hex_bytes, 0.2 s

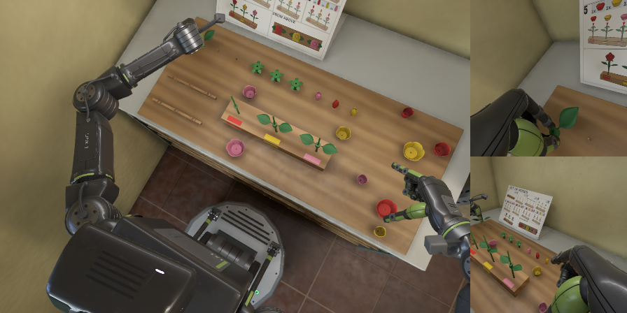R 245 740 75, -50 84 18, 21 -8 97, 72, tips 15 -12 123, 16 105 124, 6 44 74, -10 40 66, -22 39 60. L -245 935 602, 10 99 7, 47 1 -88, 2, tips 15 -33 125, 17 -57 127, 7 -44 66, -10 -42 59, -22 -41 53. Base. Camera 1017, -13 97 22, 99 14 0

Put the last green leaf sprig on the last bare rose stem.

80080080080080080040B80080080080080080080080080080080080080080080082B9A76CD7C28049BCFFF8077EC7F4800800800800800800800800800800800800800800800
